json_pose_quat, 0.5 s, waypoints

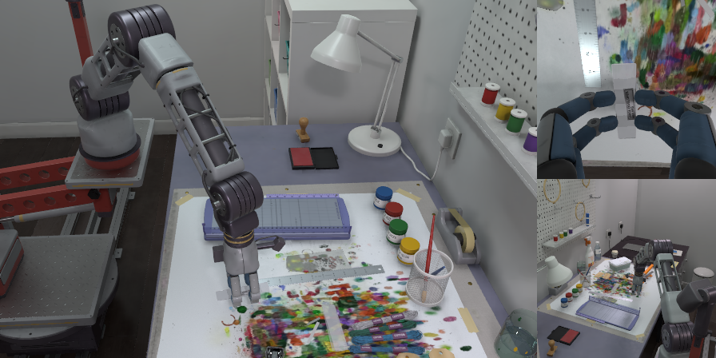R 684 -555 38, 3 -6 -100, 14 -99 6, 21, tips 18 -20 130, 18 17 131, -18 18 131, -18 -19 131. Base. Camera 677 -1245 853, 7 80 -60, 100 -7 2
{"arm": {"position": [0.684, -0.555, 0.038], "rotation": [0.029, 0.997, 0.071, 0.012], "gripper": 0.021, "thumb": [0.018, -0.020, 0.130], "index": [0.018, 0.017, 0.131], "middle": [-0.018, 0.018, 0.131], "ring": [-0.018, -0.019, 0.131]}, "base": [0.000, 0.000, 0.000]}

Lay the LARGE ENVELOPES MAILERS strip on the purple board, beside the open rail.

{"arm": {"position": [0.714, -0.474, 0.083], "rotation": [0.157, 0.979, 0.044, 0.120], "gripper": 0.018, "thumb": [0.018, -0.019, 0.130], "index": [0.018, 0.015, 0.129], "middle": [-0.018, 0.015, 0.130], "ring": [-0.018, -0.016, 0.129]}}
